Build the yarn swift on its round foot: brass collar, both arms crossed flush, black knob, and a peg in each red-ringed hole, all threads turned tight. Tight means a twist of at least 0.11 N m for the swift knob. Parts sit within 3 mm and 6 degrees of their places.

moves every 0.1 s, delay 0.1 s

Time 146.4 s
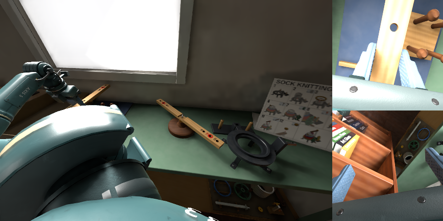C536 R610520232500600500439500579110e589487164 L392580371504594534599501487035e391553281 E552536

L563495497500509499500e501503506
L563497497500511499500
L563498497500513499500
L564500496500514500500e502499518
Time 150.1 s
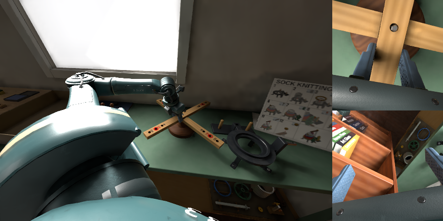C536 R610520232500600500439500579110e588487164 L515597364527594521561500421035e426541341 E552536

hold
L500500499
L500501499
hold
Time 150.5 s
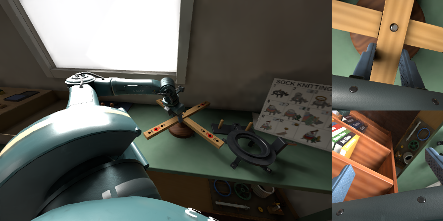C536 R610520232500600500439500579110e588487164 L515597364527594521561500421035e426542341 E552536

L501500500
L501500501
L500500502
L499500501
L498500500
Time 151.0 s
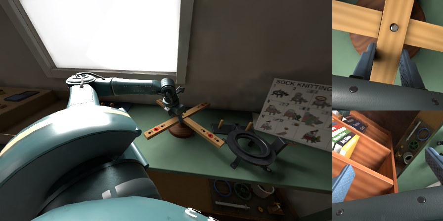C536 R610520232500600500439500579110e589487164 L515598364527594521561500421035e426542342 E552536

L499500499
L500500498
L501500499
L501500500
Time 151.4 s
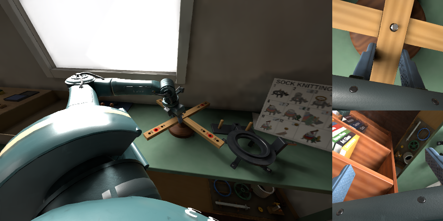C536 R610520232500600500439500579110e588487164 L515598363527594521561500421035e426542341 E552536

hold
L500499501
hold
hold
L500501500
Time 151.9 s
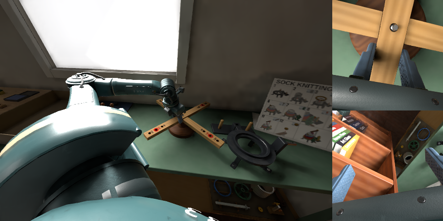C536 R610520232500600500439500579110e588487164 L515598364527594521561500421035e426542341 E552536

L500504500
L500504500
L500502500
L500501500
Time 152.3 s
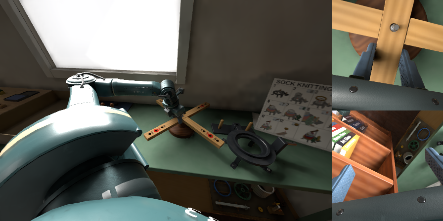C536 R610520232500600500439500579110e588487164 L515599364527594521561500421035e426542342 E552536

hold
hold
L500501500499500500517
hold
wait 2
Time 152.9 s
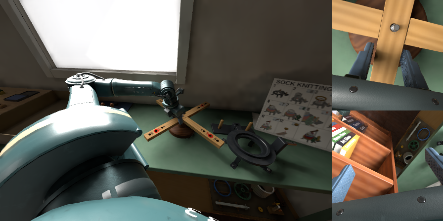C536 R610520232500600500439500579110e588487164 L515600364527594521561500421047e426542341 E552536

hold
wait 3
L500485500
L499472500500501500494
L492478503500503501500
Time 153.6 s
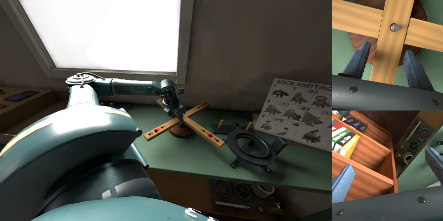C536 R610520232500600500439500579110e588487164 L515595364527594521561500421052e425541341 E552536

L483492508499505502500
L468497514497512505500
L454497519495519509500
L446495522495524512500
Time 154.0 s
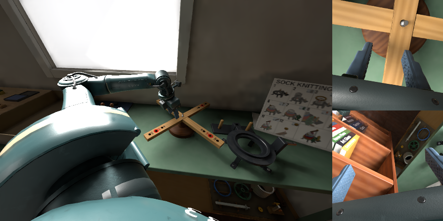C536 R610520232500600500439500579110e588487164 L505591368524596514550500413046e419541336 E552536

Re500500499 L443494524495528514500e491504492
L442493525496529515500
L441493525498529516500
L440493526500529517500
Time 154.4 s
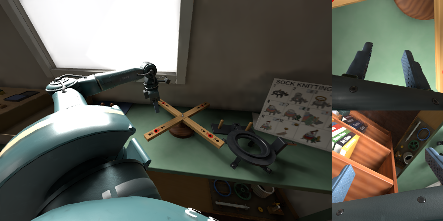C536 R610520232500600500439500579110e589487164 L480588379506600501511500401046e416542334 E552536

L441492527502529516500
L441491529504529516500
L441492530505529516500
L441492530507529516500e490503488
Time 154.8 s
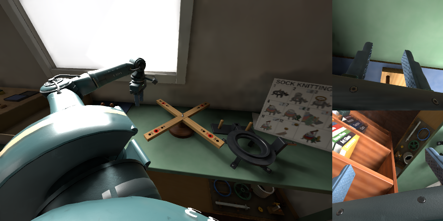C536 R610520232500600500439500579110e589487164 L454585390484599506468501405046e413542331 E552536

L442493531508529515500e487505485
L445495530509527513500
L450497528509523511500
L463498522507516508500
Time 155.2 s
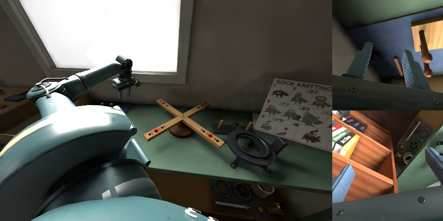C536 R610520232500600500439500579110e589487164 L432583402473593523436500423046e408543326 E552536

L477499514505510504500
L489500507
hold
hold
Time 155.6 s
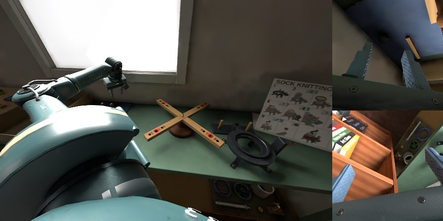C536 R610520232500600500439500579110e589487164 L420582408471589534424500435046e405543322 E552536

hold
hold
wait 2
L501500500
hold
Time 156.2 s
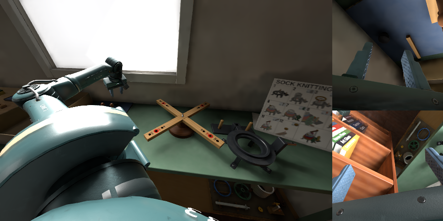C536 R610520232500600500439500579110e589487164 L421582408471589534424500435046e405543322 E552536

hold
hold
L497505504
L493510508
L487518515
